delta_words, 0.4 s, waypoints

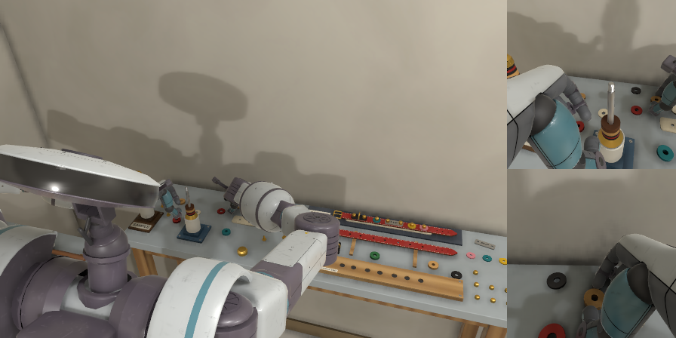R -135 1115 1372, -35 90 26, 61 0 79, 18, tips 25 31 133, 26 83 135, 9 55 93. L -327 981 1213, 41 90 12, 23 2 -97, 16, tips 24 -32 133, 26 -81 136, 9 -56 79. Camera 1934, -4 57 82, 100 7 0

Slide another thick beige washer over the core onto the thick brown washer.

R down 2 near 1 tipaway 0 close 2t499502500i500496500m500500499 L left 54 up 23 near 72 tipaway 0 open 14t499509500i499489499m500501512
